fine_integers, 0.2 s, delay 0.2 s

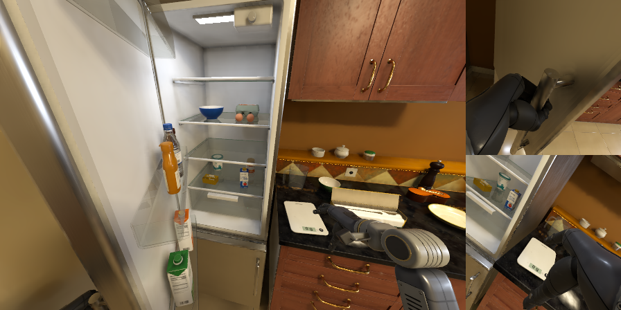R 424 -411 374, 37 5 -93, 91 -21 35, 96, tips 15 -12 123, 21 106 124, 4 106 125, -13 107 122, -28 104 102. L 378 226 279, -18 -81 -56, -97 23 -1, 0, tips 14 -48 121, 23 -52 124, 4 -51 124, -13 -66 122, -31 -58 110. Base. Head -13 23. Camera 120 -22 811, 89 -21 -40, -23 -97 0
42383,-41052,37421,22537,18306,4770,9600,1496,-1203,12307,2111,10566,12424,396,10634,12532,-1254,10669,12162,-2814,10436,10223,37787,22569,27852,14053,-17849,7631,0,1437,-4758,12078,2282,-5176,12409,445,-5140,12398,-1342,-6566,12193,-3097,-5815,10999,0,0,0,-2316,4074

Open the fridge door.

42466,-41028,37389,22541,18309,4740,9600,1492,-1200,12307,2112,10562,12425,393,10631,12533,-1256,10665,12164,-2815,10434,10224,40866,33419,27884,15565,-16299,8697,0,2010,-6992,10905,2048,-4204,11981,475,-4543,12067,-1332,-6172,12094,-2769,-5303,10796,-1,2,-5,-2334,4073
